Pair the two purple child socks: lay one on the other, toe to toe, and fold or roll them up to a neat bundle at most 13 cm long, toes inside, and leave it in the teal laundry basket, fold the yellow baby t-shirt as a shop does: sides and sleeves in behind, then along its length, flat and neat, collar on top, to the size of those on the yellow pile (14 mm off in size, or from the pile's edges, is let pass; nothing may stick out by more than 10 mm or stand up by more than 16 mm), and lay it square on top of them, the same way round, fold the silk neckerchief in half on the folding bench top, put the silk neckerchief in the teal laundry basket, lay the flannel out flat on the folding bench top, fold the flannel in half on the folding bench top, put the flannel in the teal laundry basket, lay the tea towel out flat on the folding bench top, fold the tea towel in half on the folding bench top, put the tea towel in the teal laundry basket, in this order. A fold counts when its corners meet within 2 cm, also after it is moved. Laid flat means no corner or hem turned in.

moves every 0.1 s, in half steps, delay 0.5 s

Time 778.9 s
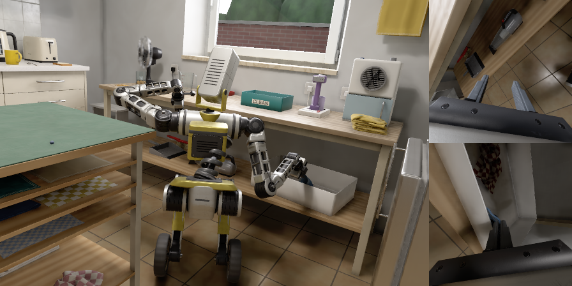C516 R641666680550566556545425548003e571650597 L460596724513581557505557418051e385569675

R452538425482500513500e443468470
R462534440483500511500e450484487
R474524457487500509500e466490494
R486512478e486494496
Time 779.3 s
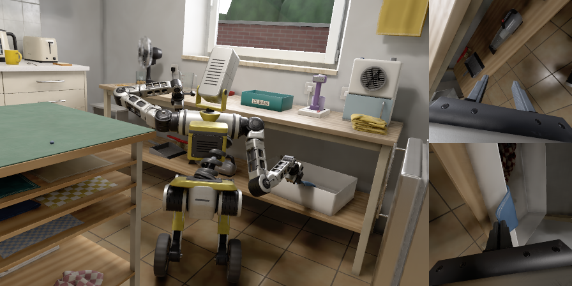C516 R632670666547572550549431553003e562639582 L460596724513581557505557418051e385569675

R495504494497500503500e499498498
hold
hold
hold
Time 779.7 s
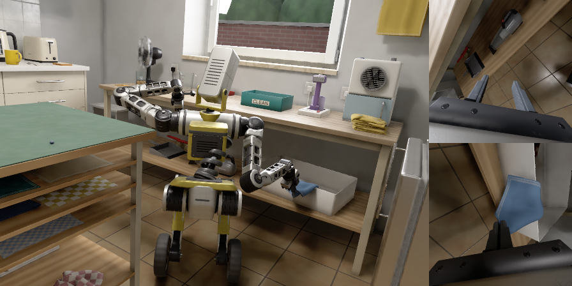C516 R623677652541581541554442561003e551635578 L460596724513581557505557418051e385569675

hold
hold
hold
R500498500 L500498500
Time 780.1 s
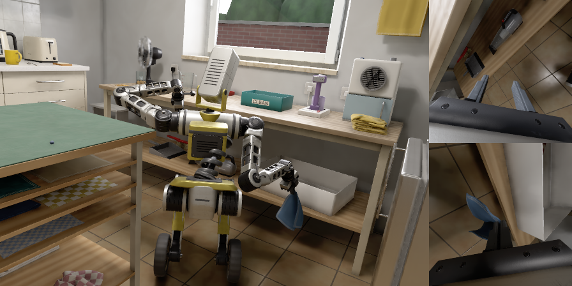C516 R623677652540582541555443561003e551634578 L460596724513581557505557418051e385569675

R500494500 L500494500
R500488500e500486500 L500486500e500488500
R500480500e498476501 L500480500e500478500
R500474500e498470501 L500474500e500472500
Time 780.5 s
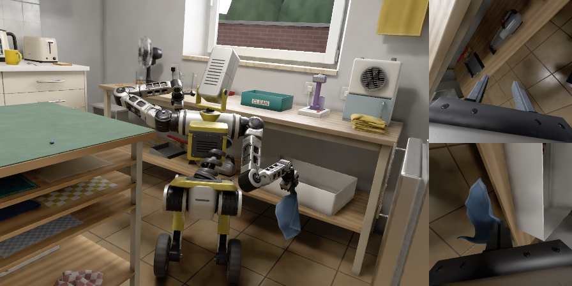C516 R623677652540582541555443561003e551634578 L460596724513581557505557418051e385569675

R499468498e500468500 L500470500e500468500
R500462500e500462500 L500462500e500462500
R500456500e502456499 L500454500e500456500
R500450500e503454497 L500450500e500454500
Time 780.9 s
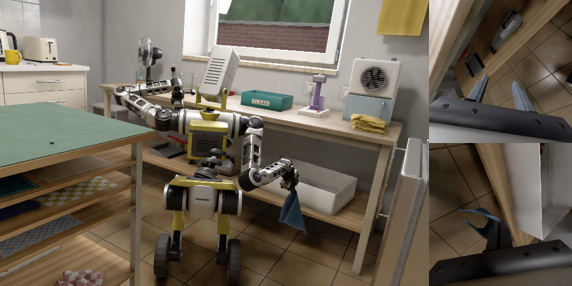C516 R623674652541582541555443561003e551632578 L460593724513581557505557418051e385566675

R500448500e503454497 L500448500e503454500
R502450499e502456499 L500450500e501454502
R502454499e502456499 L500454500e500456500
R500458500e500458500 L500458500e500458500
